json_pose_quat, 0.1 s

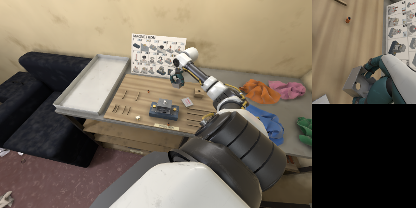R 403 -561 106, -31 -15 -94, 93 17 -33, 49, tips 15 14 124, 24 78 125, 6 78 125, -10 42 56, -22 42 51. Base. Head -41 53. Camera 47 -55 677, 45 -39 -80, -65 -76 0
{"arm": {"position": [0.403, -0.561, 0.106], "rotation": [0.073, -0.624, -0.762, 0.159], "gripper": 0.049, "thumb": [0.015, 0.014, 0.124], "index": [0.024, 0.078, 0.125], "middle": [0.006, 0.078, 0.125], "ring": [-0.010, 0.042, 0.056], "little": [-0.022, 0.042, 0.051]}, "base": [0.000, 0.000, 0.000], "head": [-0.710, 0.926]}

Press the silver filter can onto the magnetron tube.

{"arm": {"position": [0.401, -0.546, 0.114], "rotation": [0.068, -0.558, -0.813, 0.155], "gripper": 0.034, "thumb": [0.016, 0.035, 0.120], "index": [0.023, 0.066, 0.123], "middle": [0.006, 0.067, 0.122], "ring": [-0.011, 0.042, 0.056]}, "head": [-0.709, 0.926]}
